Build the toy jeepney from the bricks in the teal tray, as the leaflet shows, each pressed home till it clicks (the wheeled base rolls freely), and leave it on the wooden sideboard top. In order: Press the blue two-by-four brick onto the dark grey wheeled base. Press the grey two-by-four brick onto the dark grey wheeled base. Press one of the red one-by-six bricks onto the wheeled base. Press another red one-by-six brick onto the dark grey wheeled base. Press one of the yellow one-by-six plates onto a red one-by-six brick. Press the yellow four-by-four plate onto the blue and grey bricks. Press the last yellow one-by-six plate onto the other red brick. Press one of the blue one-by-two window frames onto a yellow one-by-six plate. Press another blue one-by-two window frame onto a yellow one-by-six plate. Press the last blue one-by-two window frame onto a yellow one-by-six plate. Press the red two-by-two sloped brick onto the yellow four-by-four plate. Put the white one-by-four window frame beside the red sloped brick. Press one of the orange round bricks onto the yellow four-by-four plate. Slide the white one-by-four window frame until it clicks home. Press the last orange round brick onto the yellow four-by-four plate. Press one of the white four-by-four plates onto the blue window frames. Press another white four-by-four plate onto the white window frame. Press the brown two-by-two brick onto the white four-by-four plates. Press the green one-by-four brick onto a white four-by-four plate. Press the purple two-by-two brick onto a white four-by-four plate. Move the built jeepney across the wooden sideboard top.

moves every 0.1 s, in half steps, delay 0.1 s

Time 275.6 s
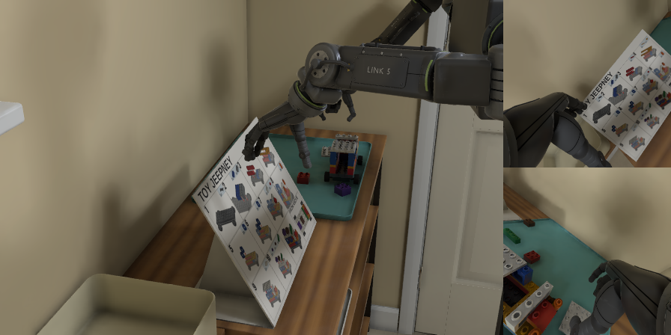C525 R559667703498598482401500514040t513503597i513576598m505537562r492535555l481533549e630567698 L512612510500600500588500453081t513510603i518411604m503410605r489410602l476412586e585560446

R500588533r500499501
R500584520507500499500
R499576513507500499500l500500501
R502562505507500499500e449540492
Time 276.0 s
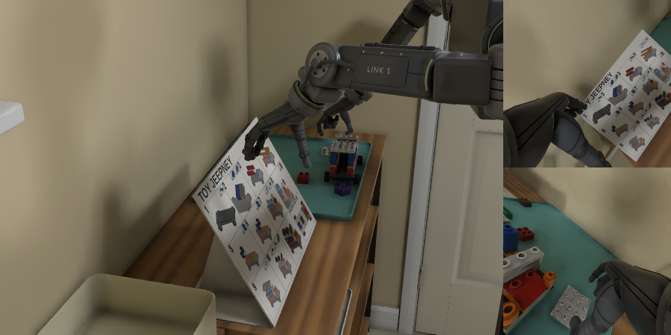C525 R559683709498599485401500513040t513503597i513576598m505537562r492534556l482533549e620576698 L512612510500600500588500453081t513510603i518411604m503410605r489410602l476412586e585560446

R503548499l500499501
R505526498
R503510499
hold
